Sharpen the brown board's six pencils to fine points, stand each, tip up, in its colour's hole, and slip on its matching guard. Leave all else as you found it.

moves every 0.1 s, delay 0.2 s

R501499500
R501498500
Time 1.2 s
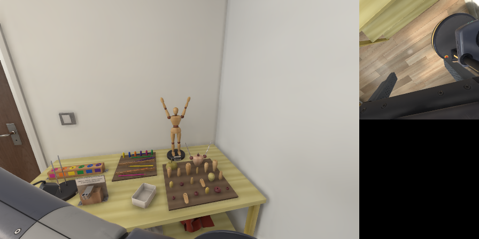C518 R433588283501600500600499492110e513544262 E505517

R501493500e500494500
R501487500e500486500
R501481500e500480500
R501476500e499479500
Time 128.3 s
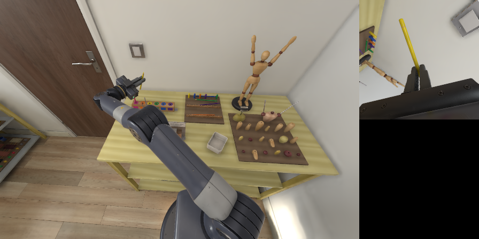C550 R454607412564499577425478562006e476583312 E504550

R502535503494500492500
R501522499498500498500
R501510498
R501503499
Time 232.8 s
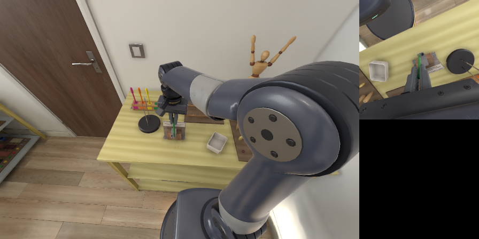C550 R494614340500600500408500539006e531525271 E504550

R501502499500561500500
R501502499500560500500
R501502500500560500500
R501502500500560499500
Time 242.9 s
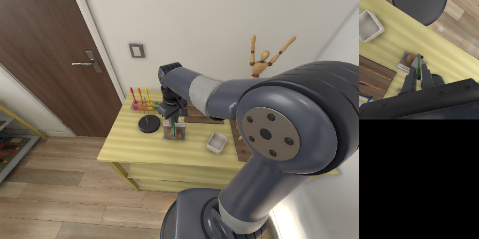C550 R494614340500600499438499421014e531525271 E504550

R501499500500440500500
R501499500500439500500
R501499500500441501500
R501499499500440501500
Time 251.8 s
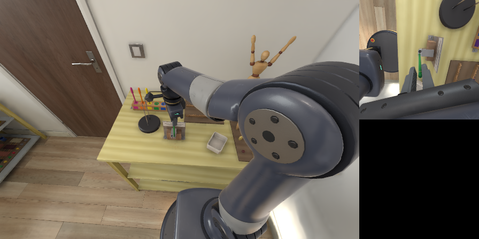C550 R494614340501600500442501581014e531525271 E504550

R501499500500439500500
R501499500500440501500
R501500499500441501500
R501500499500453500486
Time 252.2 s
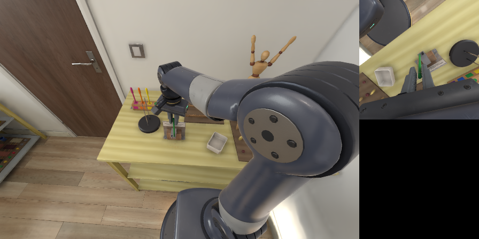C550 R494614340500600499400500503014e531525271 E504550

R501499500500478500500
hold
hold
R501500500500514500500
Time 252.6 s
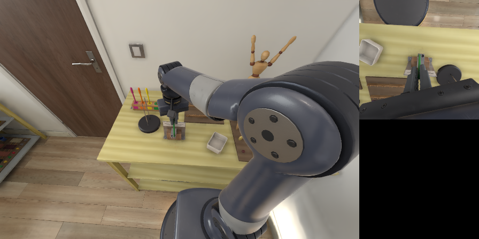C550 R495614340500600499404500473006e531525271 E504550

R501501500500538500500
R501502500501554499500
R501501499500558499500
R501501499500559499500
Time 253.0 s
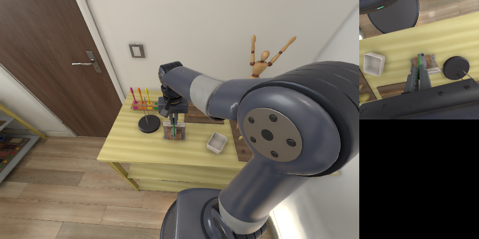C550 R494614340500600500402500521006e531525271 E504550

R501501499500559500500
R501501499500561500500
R501501499500559500500
R501501499499560500500
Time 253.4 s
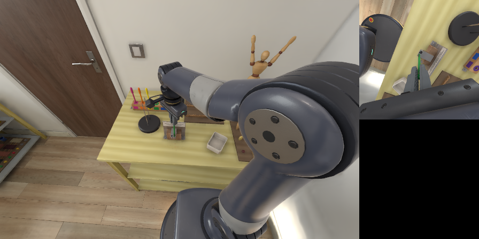C550 R494614340500600500455500589006e531525271 E504550

R501501499499560500500
R501501499500559500500
R501501499500559499500
R502501500499559500500
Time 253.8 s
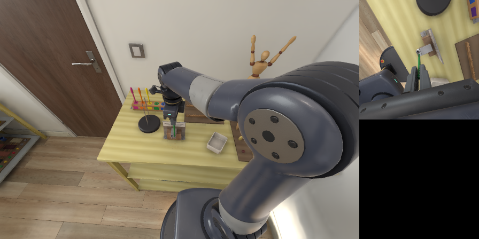C550 R494614340501600500542499591006e531525271 E504550

R502501500500560500500
R501501499500560500500
R501501499500560499500
R501501499500560499500
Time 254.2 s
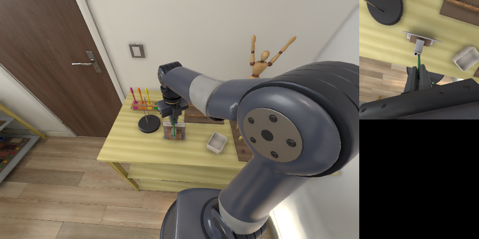C550 R494614340501600500599499513006e531525271 E504550

R502501499500560499500
R502501499500560499500
R502501500500559499500
R502501499500560499500
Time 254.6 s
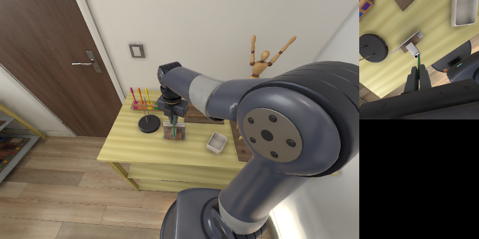C550 R494614340501600499579499439006e531525271 E504550

R502501499500560500500
R501501499499561500500
R501501499499560500500
R501501499499559499500
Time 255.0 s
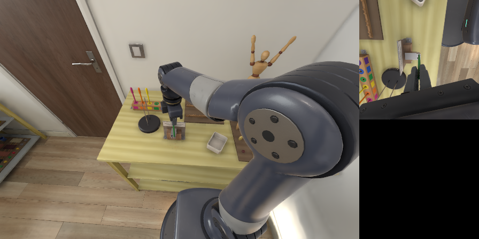C550 R494614340500600500501500400006e531525271 E504550

R501501499499560499500
R501501499500546500500
R501501499500522500500
hold
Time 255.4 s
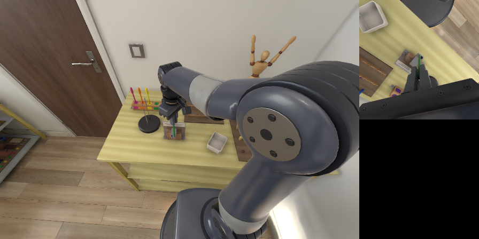C550 R494614340500600499428500431006e531525271 E504550

hold
R501501499500499500510
R501501499500499500508
hold
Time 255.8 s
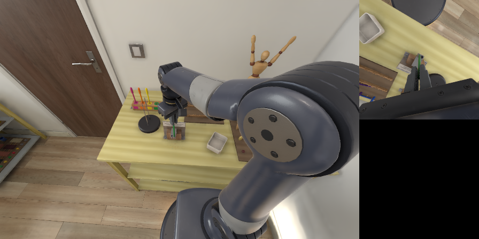C550 R494614340500600499424500435009e531525271 E504550

hold
R500500500499499499508
R500502500496495497500
R501504500493489493500
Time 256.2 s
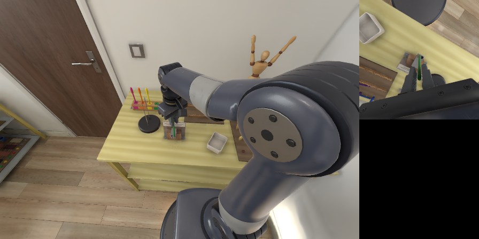C550 R494615340501600499425500434019e531525272 E504550

R501508499488480486500
R501511499485473479500
R501513500486470474500
R502513500487467471500
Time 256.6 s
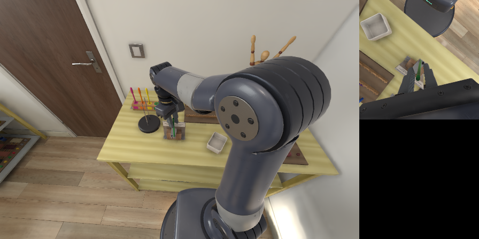C550 R494618340529594484450501413022e522529283 E504550

R503513499491468471500
R504512500495470471500
R504510500498471472500
R503509501501472473500
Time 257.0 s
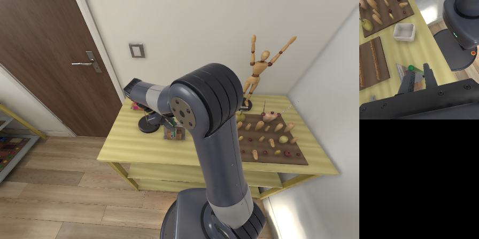C550 R495623340567574494491500400022e506538291 E504550

R503509501504472474500
R503508502507473475500
R502507502509474477500
R502507502511474479494
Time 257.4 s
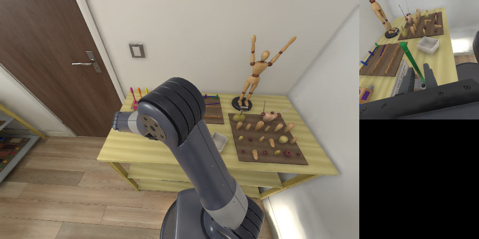C550 R496628341586537534537500407022e494543289 E504550

R502507503512476481500
R501506503512478484500
R500504502510484489500
R500502500506490493500
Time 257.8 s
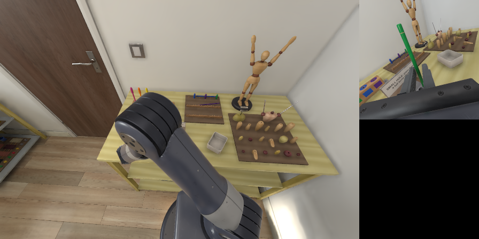C550 R496631343574506567567500426016e484550287 E504550

R501501500503495497500
hold
hold
hold
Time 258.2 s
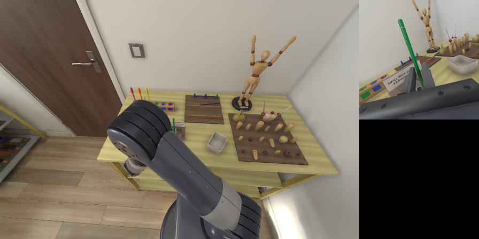C550 R496631343570499572572500430016e481552287 E504550

R501499500500500500484
R500499501
hold
hold
hold
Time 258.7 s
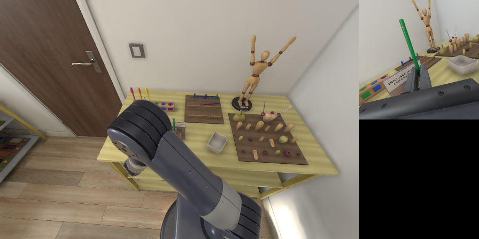C550 R496631343570499572572500430006e481552287 E504550

R501495500
R501490500
R501482499
R501473500
R499467504499499504500
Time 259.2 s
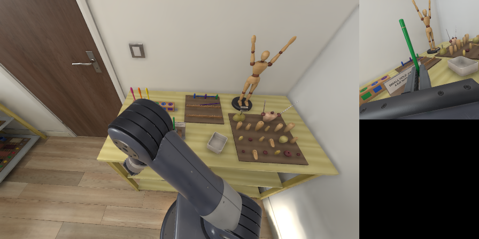C550 R496628343570500572572500430006e484549285 E504550

R497465509497498510500
R494471518492497520500
R491481526489495529500
R488491529487494535500
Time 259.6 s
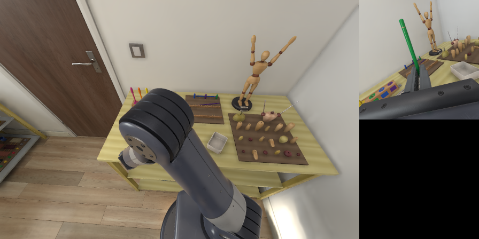C550 R494613347567515573573508432006e499537279 E504550

R486497529485494538500
R484500530485495540500
R483501529485496539500
R483502527485496537500
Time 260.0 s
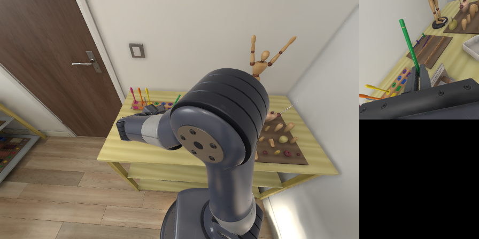C550 R489611360540561569566533433006e518528274 E504550

R484502526485496536500
R485502523485497533500
R486502522486498530500
R486502521486499529500
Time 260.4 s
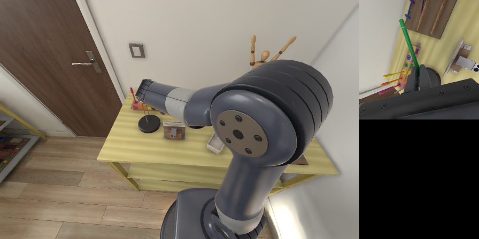C550 R482612371502583556550548428006e525527276 E504550

R487502521486499529500
R486502521484498530500
R484501522483497532500
R483500524481497535500
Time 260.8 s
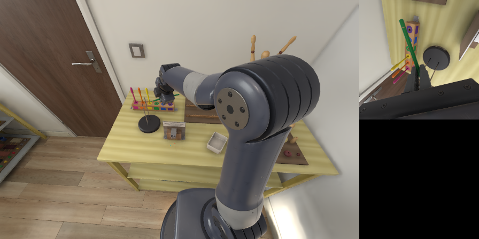C550 R476613380464585537530549418006e527530288 E504550

R484499525480497536500
R484499526479496536500
R484499526479495536500
R486500525479495535500
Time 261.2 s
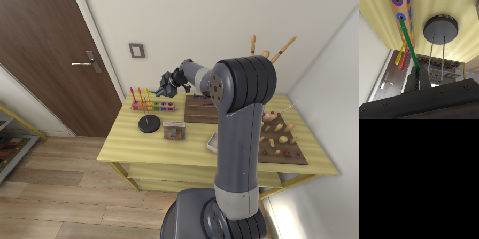C550 R468613393419558510510531405006e529543311 E504550

R488502525479495533500
R488506527482495529500
R489511526486495523500
R492519518491497514500
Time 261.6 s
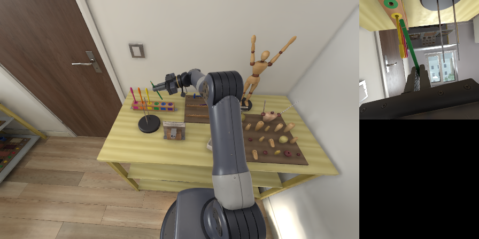C550 R464614403402519494508509401006e530569334 E504550

R495524509495498506500
R497518502
R499511499
R500504498
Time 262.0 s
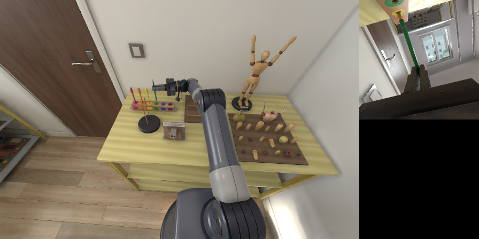C550 R461622411401500489511500401006e528587341 E504550

R500501499500500500500
hold
hold
hold
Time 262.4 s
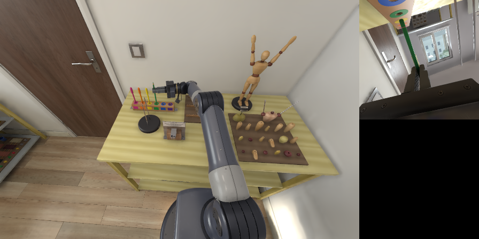C550 R461624411401500489511500401006e528588341 E504550

hold
R501499498
hold
hold
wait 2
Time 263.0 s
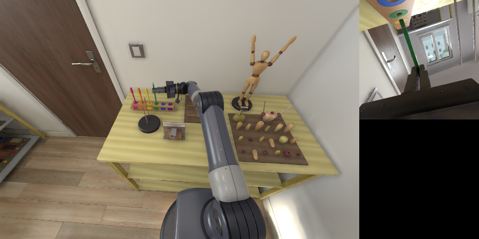C550 R461624411401500489511500401006e528587341 E504550

R500501498
R500503498500501501500
R500504498
R501504499
R501504499
R501504499
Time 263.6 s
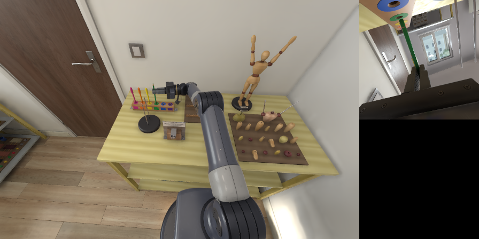C550 R460626410401499490510500401006e528588341 E504550

R500504499
R500503499
hold
hold
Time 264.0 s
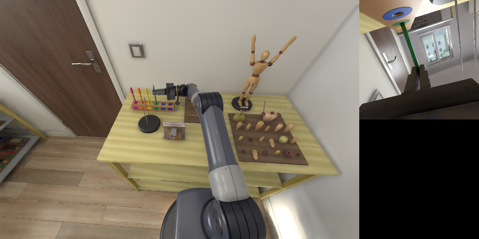C550 R460628410401499490510500401006e528589342 E504550

hold
R501501499
R501504499
R501508499
R501510498
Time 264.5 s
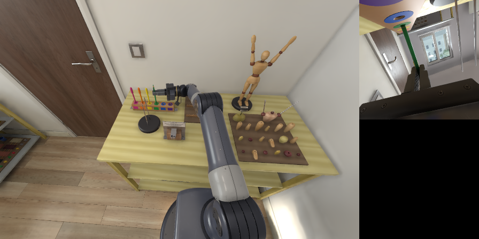C550 R460629410401500490510500401006e528590342 E504550

R501512498
R501512499
R500510499
R500506499
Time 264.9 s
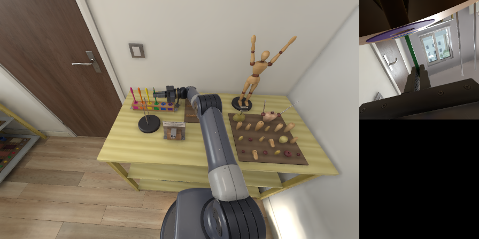C550 R460634410401499490510500401006e528594343 E504550

hold
R501499499500500500513
hold
R501499499
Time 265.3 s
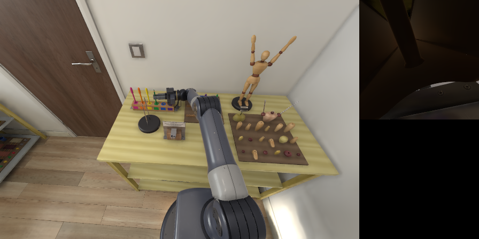C550 R460636410401499490510500401010e528595343 E504550

hold
hold
hold
hold
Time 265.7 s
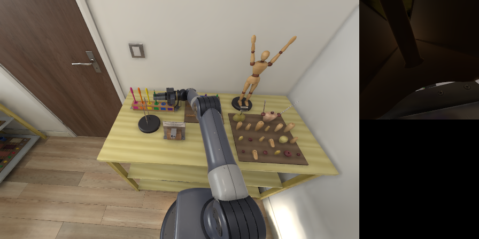C550 R460636410401499490510500401019e528595343 E504550

R505497499
R510495500
R519491501
R529489502502500499503
